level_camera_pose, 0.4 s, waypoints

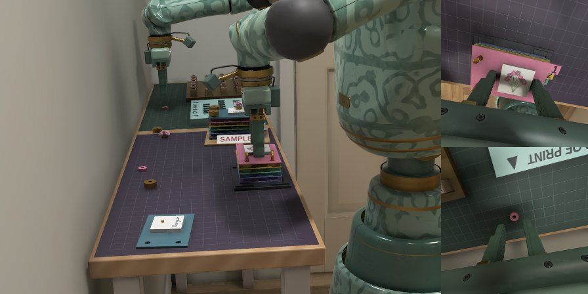R -177 348 1678, 0 100 -1, 4 -1 -100, 29. L 55 347 1107, 0 100 -1, -2 1 100, 59. Base. Camera 406, -1 30 95, 100 5 0
R456587670500600499504499400029 L514587527500600499498501600059 B500500500

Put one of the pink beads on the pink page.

L509579528501600500474500597059
